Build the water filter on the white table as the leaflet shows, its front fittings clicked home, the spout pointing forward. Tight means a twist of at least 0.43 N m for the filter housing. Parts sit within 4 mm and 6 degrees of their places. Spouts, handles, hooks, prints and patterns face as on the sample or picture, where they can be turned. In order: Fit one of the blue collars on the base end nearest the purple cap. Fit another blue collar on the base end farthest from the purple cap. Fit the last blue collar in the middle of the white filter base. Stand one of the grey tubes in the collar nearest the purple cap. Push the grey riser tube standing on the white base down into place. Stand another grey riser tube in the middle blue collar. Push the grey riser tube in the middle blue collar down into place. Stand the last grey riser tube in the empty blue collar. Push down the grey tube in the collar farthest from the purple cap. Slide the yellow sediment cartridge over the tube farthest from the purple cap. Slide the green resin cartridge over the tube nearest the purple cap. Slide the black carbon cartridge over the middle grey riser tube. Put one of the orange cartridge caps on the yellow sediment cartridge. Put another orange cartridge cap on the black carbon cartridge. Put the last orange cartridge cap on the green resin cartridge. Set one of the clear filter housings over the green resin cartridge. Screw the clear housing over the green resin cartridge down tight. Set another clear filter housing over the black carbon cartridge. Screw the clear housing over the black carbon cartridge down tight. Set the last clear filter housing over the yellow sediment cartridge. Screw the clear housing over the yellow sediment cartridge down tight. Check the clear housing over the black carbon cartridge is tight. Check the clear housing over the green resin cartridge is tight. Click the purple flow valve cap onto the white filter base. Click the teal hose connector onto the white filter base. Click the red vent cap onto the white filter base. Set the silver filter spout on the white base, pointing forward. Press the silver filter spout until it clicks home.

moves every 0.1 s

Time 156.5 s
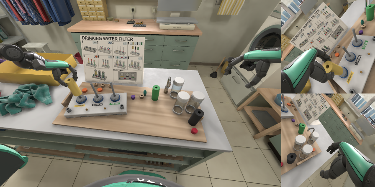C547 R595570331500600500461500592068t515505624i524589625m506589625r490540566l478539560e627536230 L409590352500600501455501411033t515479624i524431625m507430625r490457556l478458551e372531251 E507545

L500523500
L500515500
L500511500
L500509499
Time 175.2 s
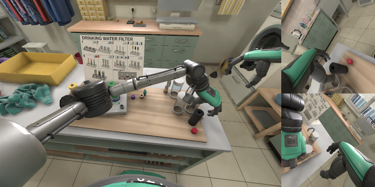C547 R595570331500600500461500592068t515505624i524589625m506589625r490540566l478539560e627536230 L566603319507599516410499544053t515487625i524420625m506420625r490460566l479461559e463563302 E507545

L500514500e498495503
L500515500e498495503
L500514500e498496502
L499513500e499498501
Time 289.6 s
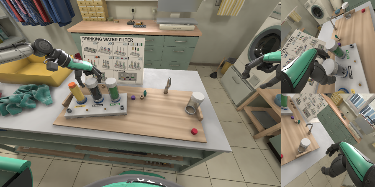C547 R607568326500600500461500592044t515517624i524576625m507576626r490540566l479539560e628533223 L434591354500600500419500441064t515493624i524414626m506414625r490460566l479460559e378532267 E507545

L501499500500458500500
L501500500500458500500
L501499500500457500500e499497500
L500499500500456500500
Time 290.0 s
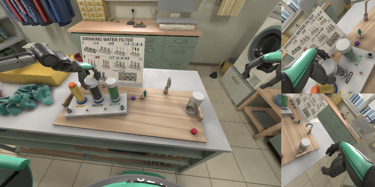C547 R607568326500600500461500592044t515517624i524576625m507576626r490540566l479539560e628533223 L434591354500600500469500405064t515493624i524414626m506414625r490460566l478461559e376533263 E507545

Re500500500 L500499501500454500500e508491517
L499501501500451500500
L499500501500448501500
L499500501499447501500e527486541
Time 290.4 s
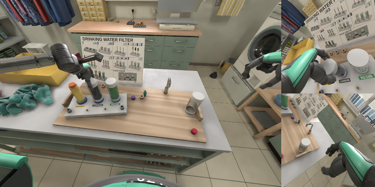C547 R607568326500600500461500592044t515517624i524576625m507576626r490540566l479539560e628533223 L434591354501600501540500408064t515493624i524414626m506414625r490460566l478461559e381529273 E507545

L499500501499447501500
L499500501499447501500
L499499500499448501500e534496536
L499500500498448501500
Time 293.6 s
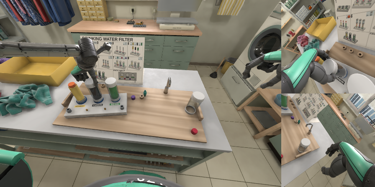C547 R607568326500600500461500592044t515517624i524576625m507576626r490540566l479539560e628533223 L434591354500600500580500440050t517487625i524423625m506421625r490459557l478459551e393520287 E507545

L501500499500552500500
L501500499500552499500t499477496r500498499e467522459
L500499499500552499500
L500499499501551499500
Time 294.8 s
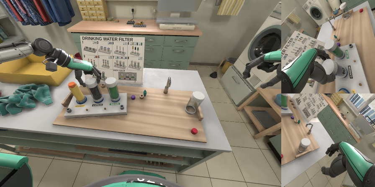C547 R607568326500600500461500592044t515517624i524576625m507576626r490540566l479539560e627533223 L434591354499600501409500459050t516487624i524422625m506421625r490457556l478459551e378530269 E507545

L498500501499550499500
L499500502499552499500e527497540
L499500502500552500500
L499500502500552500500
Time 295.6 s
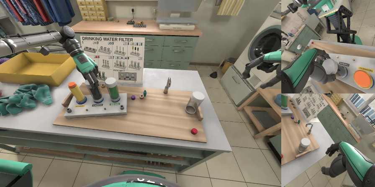C547 R607568326500600500461500592044t515517624i524576625m507576626r490540566l479539560e627533223 L434591354501600501426500567053t517487625i525420626m506419625r490457556l478459551e398530294 E507545

Lt499502500i500499500m500499500
L500500501499500500500t499503500i500499500m500499500
Lt499505500i500495500m500496500r500500501l500500501
Li499494500m500495500r500502504l500500503
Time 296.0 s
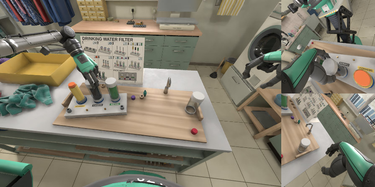C547 R607568326500600500461500592044t515517624i524576625m507576626r490540566l479539560e627533223 L434591354501600501426500567060t516491625i525416625m506416625r490457556l478459551e399530295 E507545

Lt499503500r500501504l500501503
Li499499500m500499500r500502506l501502505
L500499499500497500500t499500500r500501505l500501503
L500500499500480501500r500500504l500500503
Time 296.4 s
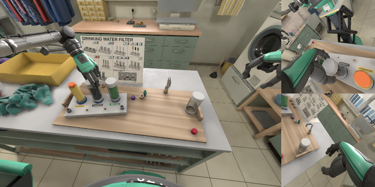C547 R607568326500600500461500592044t515517624i524576625m507576626r490540566l479539560e627533223 L435591354500600500422500563065t515493625i524414626m506413625r490460563l478460556e399530294 E507545

L500500500500461501500r500500502l500500502
L499499499500450500500r500500502
L499498499500447499500e465498460
L500499499501447499500r500500502l501500501
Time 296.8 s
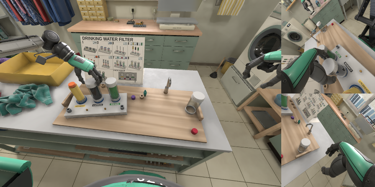C547 R607568326500600500461500592044t515517624i524576625m507576626r490540566l479539560e628533223 L434591354499600500400499495064t515493625i524414626m506414625r490460565l478460558e386530281 E507545

L501499499501448499500
L502498499500451499500
L502499499500454499500l500501501
L501500500501457500500
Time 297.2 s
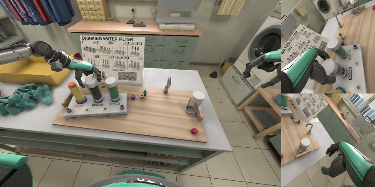C547 R607567326500600500461500592044t515517624i524576625m507576626r490540566l479539560e628533223 L434591354500600500428500431064t515493625i524414626m506414625r490459566l479461559e377531266 E507545

L501499500501459500500
L500499500500460500500e497499494
L500499500500458499500
L500500501500457500500
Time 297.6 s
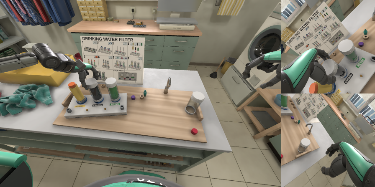C547 R607568326500600500461500592044t515517624i524576625m507576626r490540566l479539560e628533223 L434591354501600500481500402064t515493625i524414626m506414625r490460566l479461560e376532263 E507545

L500501501500454500500
L500500501500451500500
L499500501499448500500
L499500501499447501500e527488541
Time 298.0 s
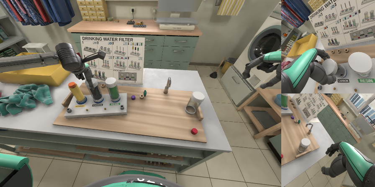C547 R607568326500600500461500592044t515517624i524576625m507576626r490540566l479539560e628533223 L434591354502600501552500414064t515493625i524414626m506414625r490460566l479461560e381529274 E507545

L499500501499447501500
L499500500499447501500e535488539
L499501500498447501500
L499499500498447501500
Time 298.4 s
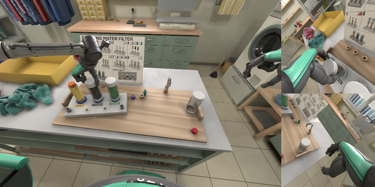C547 R607567326500600500461500592044t515517624i524576625m507576626r490540566l479539560e627533223 L434590354501600501597499476064t515493625i524414626m506414625r490460566l479461560e395524290 E507545

L500500500498448500500e533501527
L500501499499448500500e532494523
Re500498499 L500500499499459501500e526489515
L500500499499480501500
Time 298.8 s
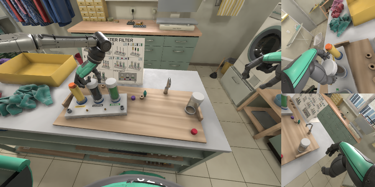C547 R607569326500600500461500592044t515517624i524576625m507576626r490540566l479539560e628533223 L434592354500600500592500540064t515493625i524414626m506414625r490460566l479461560e407524299 E507545

hold
hold
Lt500496500i500505500m500505500
hold
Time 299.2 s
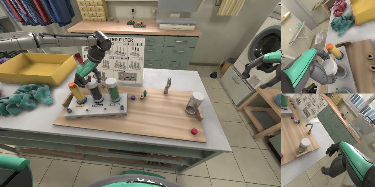C547 R607568326500600500461500592044t515517624i524576625m507576626r490540566l479539560e628533223 L434591354500600500591500541060t515491625i524416626m506416625r490460566l479461560e408523300 E507545

Lt500496500m500505500
Lt500496500i500505500m500505500
Lt500496500i500505500m500505500
Lt500501500i500505500m500501500
Lt500497500i500501500m500502500
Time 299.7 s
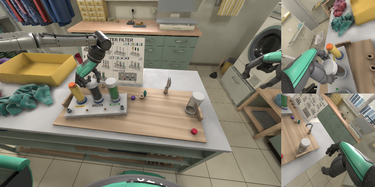C547 R607568326500600500461500592044t515517624i524576625m507576626r490540566l479539560e628533223 L434592354500600500591500541054t515489625i524422626m506420626r490460566l479461560e408523300 E507545

Lt500488499i500504500m500506499r500500498l500499498
Lt501479497i499508499m500510498r500500497l501500497
Lt501477496i499510498m500511497
Lt501477496i499512498m500513497r500500497l501499497
Lr500500497l501499497
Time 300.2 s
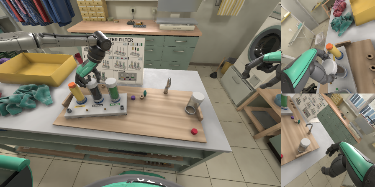C547 R607568326500600500461500592044t515517624i524576625m507576626r490540566l479539560e628533223 L434592354500600500591500541050t515487624i524422625m506421626r490460563l479460556e408523300 E507545

hold
L500499500t501477496r500500497l500500498
hold
L500499500500512500500r500500497l500500498
L500500500500532500500
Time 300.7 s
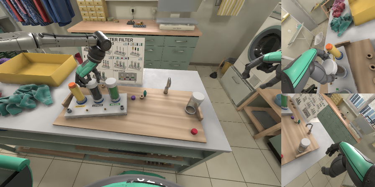C547 R607568326500600500461500592044t515517624i524576625m507576626r490540566l479539560e628533223 L434592354500600500594500534050t515487624i524422625m506421626r490460559l479460553e407523299 E507545

L500500500501547499500e477492483
L500499499501552499500r499499498l500499499
L500500499500552500500e470496474
L500500499500551500500
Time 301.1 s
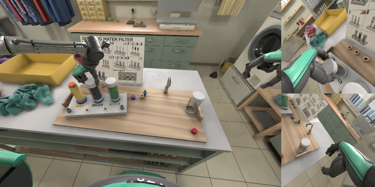C547 R607568326500600500461500592044t515517624i524576625m507576626r490540566l479539560e628533223 L434591354500600500593500462050t516487624i524423625m506421626r490459557l479459552e396520290 E507545

L501500499500552500500
L501500499500552499500r500498499l500499499
L500499499500552499500
L500499499501552499500
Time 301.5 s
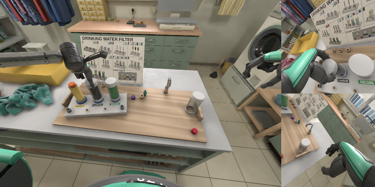C547 R607568326500600500461500592044t515517624i524576625m507576626r490540566l479539560e628533223 L435591354500600500539499408050t516487624i524422625m506421626r490458556l478458551e382525274 E507545

L500499499501550499500
L500499499501546499500
L500499499500544499500
L500499500500542499500
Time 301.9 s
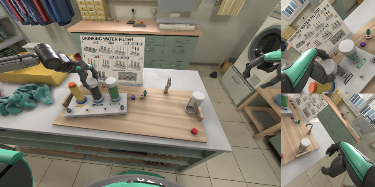C547 R607568326500600500461500592044t515517624i524576625m507576626r490540566l479539560e628533223 L435591354500600500470500405050t516487624i524422625m506421626r490457556l478458551e376531263 E507545

L499499500500540499500
L499499500500540500500
L499500501500542500500
L499500501500544499500
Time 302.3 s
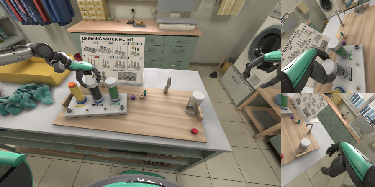C547 R607568326500600500461500592044t515517624i524576625m507576626r490540566l479539560e627533223 L434591354499600500420500440050t517487625i524422625m506421626r490457556l478458551e377530267 E507545

L499500501500547499500
L499500501499551500500
L499500501499553500500
L499500502499553500500e534498543
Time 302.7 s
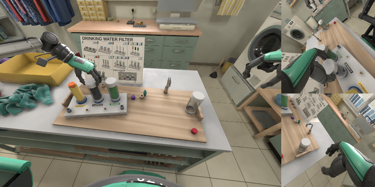C547 R607568326500600500461500592044t515517624i524576625m507576626r490540566l479539560e627533223 L434592354500600501400500509050t517487625i524422625m507421626r490457556l478458551e386530281 E507545

L499500502499552500500t498477496
L499500502500547500500t498484498i499508499m500509498
L499500502499528500500t499496500i500503500m500503500
L499499502499510501500t500501500i500499500m500499500
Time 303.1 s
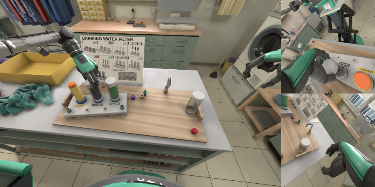C547 R607568326500600500461500592044t515517624i524576625m507576626r490540566l479539560e627533223 L434591354501600501425500566051t518486625i524421626m507420626r490457556l478458551e398531294 E507545

Lt499502500m500499500
Lt499502500i500499500m500499500
Lt499503500i500499500m500499500
L500500500t499506500i499495500m500495500r500501502l500501501
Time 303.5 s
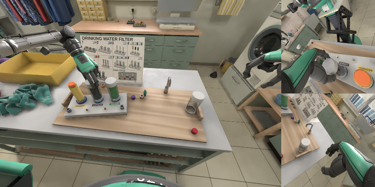C547 R607568326500600500461500592044t515517624i524576625m507576626r490540566l479539560e628533223 L434591354500600501426500567056t518489625i525418626m507417626r490457556l478458551e399530295 E507545

Lt499504500i499494500m500495499r500502504l500502504
Lt498503500r500501503l501503504
Lt498500500i500499500m500499500r500501506l501501505
L500500499500495500500m500501500
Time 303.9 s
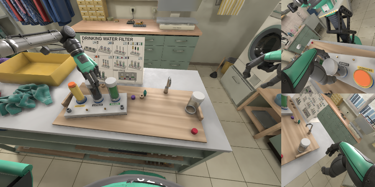C547 R607568326500600500461500592044t515517624i524576625m507576626r490540566l479539560e628533223 L434591354500600500426500567065t516493625i524413626m507413625r490459560l479461555e399530295 E507545

L500500499500476500500r500501504l500500502e483497486
L500500500500458500500r500501503l500500502
L499499499500449500500r500500502
L499499499501447499500r500500502l500500502e465498459
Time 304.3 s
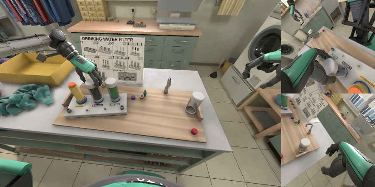C547 R607568326500600500461500592044t515517624i524576625m507576626r490540566l479539560e628533223 L434592354499600500402499521064t515493625i524413626m507414625r490460565l478461558e389530285 E507545

L500498499501447499500
L502499499500449499500
L502499500500452499500l501500501
L501499500501456500500
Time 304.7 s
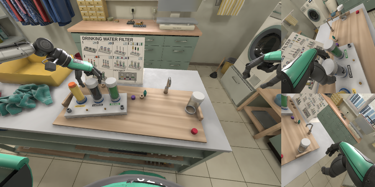C547 R607568326500600500461500592044t515517624i524576625m507576626r490540566l479539560e628533223 L434592354500600499415500448064t515493625i524413626m507414625r490460566l478461559e378531269 E507545

L501499500501459500500
L501499499500460499500
L500499500500459500500
L500499500500457500500
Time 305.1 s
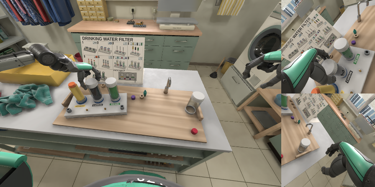C547 R607568326500600500461500592044t515517624i524576625m507576626r490540566l479539560e628533223 L434592354500600500460500408064t515493625i524413626m507414625r490460566l479461560e376532263 E507545

L500500501500455500500
L500500501500453500500
L499500501500450501500
L499500501499448501500e523488538
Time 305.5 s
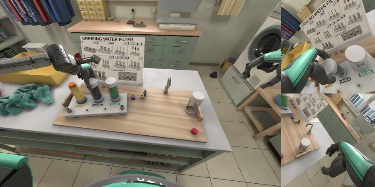C547 R607568326500600500461500592044t515517624i524576625m507576626r490540566l479539560e628533223 L434592354501600500528500404064t515493625i524413626m507414625r490460566l479461560e379530271 E507545

L499500502499447501500
L499500501499447501500e532489541
L500501500499447501500e535490539
L499500500499447501500
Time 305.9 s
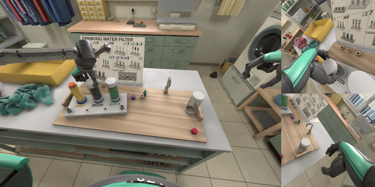C547 R607568326500600500461500592044t515517624i524576625m507576626r490540566l479539560e628533223 L434592354501600501588499452064t515493625i524413626m507414625r490460566l479461560e392525287 E507545

L499499500499447501500e533498530
L500500500498447500500
L500500499498448500500e531496522
L500501499499464501500
